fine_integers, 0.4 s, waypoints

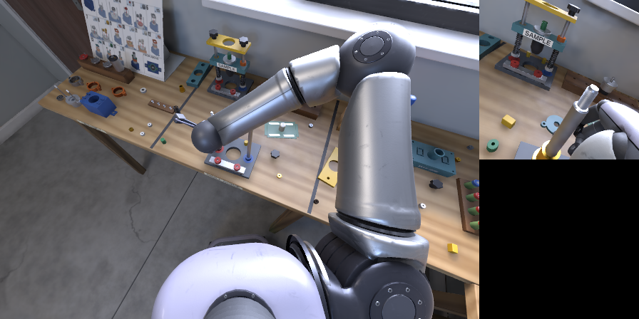R 471 32 127, 28 30 -91, 73 -69 -1, 25, tips 13 13 105, 13 65 105, 5 36 60, -8 34 54. Base. Head -6 63. Camera 114 -7 615, 45 -5 -89, -10 -99 0
47084,3186,12707,-26767,-11487,-5771,2474,1279,1341,10480,1301,6514,10532,538,3636,6019,-838,3368,5405,0,0,0,-1004,10984

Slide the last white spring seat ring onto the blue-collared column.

46552,2589,14465,-26845,-11536,-5732,2510,1291,1284,10479,1305,6538,10529,539,3641,6193,-842,3373,5467,-13,-29,-1,-988,10956
